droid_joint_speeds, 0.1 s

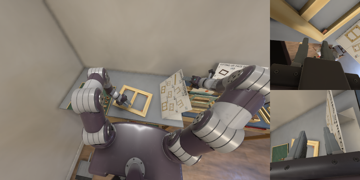R joints 35 18 27 98 -98 -46 -91, 525 -316 347, 69 39 -62, 4 -87 -50, 40. L joints 14 32 60 78 -120 -43 136, 358 124 99, -7 -63 -78, 47 -71 53, 31. Torso joints 877. Base. Camera 13 10 881, 55 9 -83, 15 -99 0

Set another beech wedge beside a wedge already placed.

[0.00, -0.02, -0.03, 0.01, -0.04, -0.01, 0.05, 0.58, 0.63, -0.22, 0.29, 0.14, 0.58, -0.02, 0.30, 0.67, -0.015, 0.000, 0.000, 0.00]
